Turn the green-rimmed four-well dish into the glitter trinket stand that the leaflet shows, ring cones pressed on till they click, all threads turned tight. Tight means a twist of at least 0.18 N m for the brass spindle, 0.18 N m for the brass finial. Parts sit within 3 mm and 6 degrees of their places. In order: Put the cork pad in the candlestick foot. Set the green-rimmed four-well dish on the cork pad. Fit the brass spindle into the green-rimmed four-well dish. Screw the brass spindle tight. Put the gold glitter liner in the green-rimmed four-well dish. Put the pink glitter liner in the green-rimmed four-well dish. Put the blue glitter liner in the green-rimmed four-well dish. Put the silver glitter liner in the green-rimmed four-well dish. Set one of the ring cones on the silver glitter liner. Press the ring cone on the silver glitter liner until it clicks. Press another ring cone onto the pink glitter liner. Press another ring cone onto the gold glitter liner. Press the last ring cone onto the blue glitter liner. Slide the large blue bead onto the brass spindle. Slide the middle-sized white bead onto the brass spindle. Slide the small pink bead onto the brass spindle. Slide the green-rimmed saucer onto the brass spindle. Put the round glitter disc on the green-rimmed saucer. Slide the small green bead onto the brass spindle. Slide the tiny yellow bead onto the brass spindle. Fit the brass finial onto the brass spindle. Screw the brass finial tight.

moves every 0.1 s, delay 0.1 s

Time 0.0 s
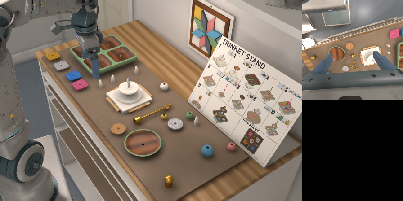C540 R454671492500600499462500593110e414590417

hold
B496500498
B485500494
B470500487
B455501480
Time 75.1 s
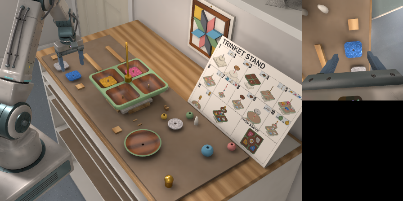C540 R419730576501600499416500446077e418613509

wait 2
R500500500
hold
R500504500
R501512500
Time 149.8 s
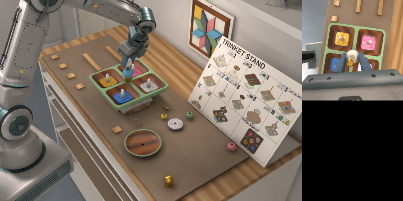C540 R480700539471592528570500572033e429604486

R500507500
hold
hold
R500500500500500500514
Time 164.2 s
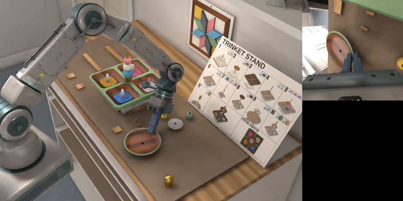C540 R502737485468580449543560567005e454634506

R499454504498487501500
R497447507498484501500
R494444510498482501500
R493444514498482501500
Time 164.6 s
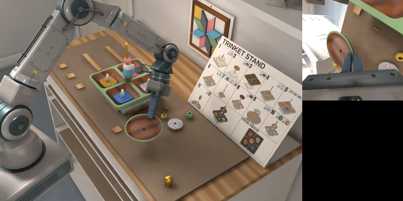C540 R501718487477579442529562573005e445624504

R491445517497482501500
R489447520497482500500
R486449524497482500500
R484452527498482500500
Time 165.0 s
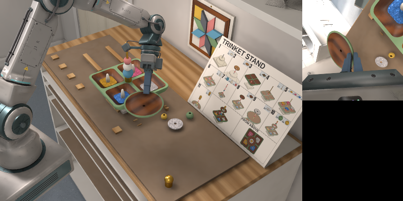C540 R497696494492577436510564576005e432612500

R483455530497482501500
R481458533497482500500
R479462537497483500500
R477467541498483500500
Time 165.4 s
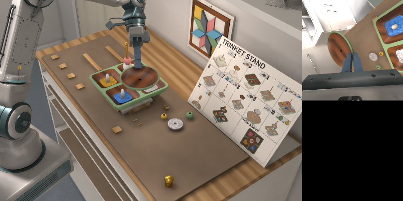C540 R489677509511574434488567573005e418604496

R476473544498482500500
R475479547498482499500
R475486550498482499500
R476493552498482499500
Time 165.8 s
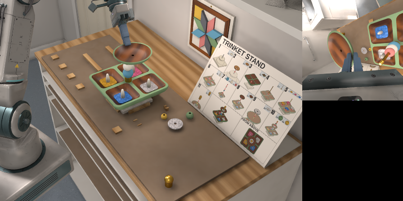C540 R481668524525573436473569568005e412603496

R479500551498483499500
R481504547498484499500
R486508538498487499500
R491509527499491499500
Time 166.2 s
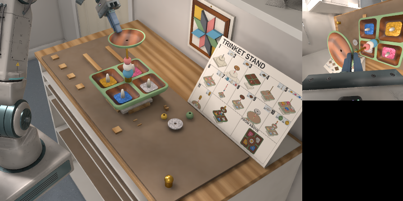C540 R473668544540570441460571558005e408606503

R496508515500495500500
R499504506
hold
hold
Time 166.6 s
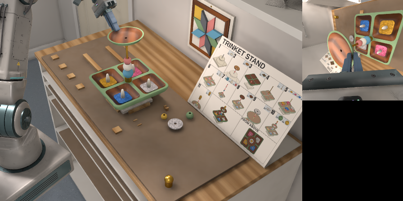C540 R471671550544570444456571555005e406609507

hold
R500500499501500501500
R501499499503500503500
R501500499503500504500
R501501499503500504500
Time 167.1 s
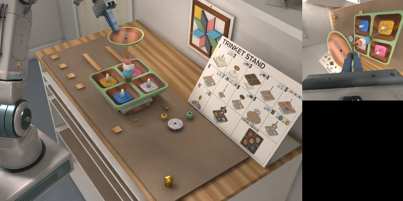C540 R471671550543572445455570556005e407608506

R500505500
R500508500
R500513500
R500517500
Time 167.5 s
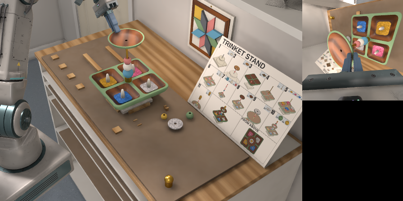C540 R472673550540575447452566558005e408608505

R500524499
R500528499
R500528500
R500523500
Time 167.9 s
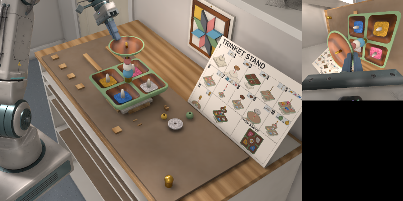C540 R472682550540575447452566558005e408609507

R500516500
R501511500
R500505500
hold
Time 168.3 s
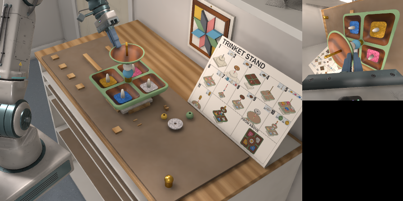C540 R472689550540575447452566558005e409611510

hold
hold
hold
R501500500500500500515
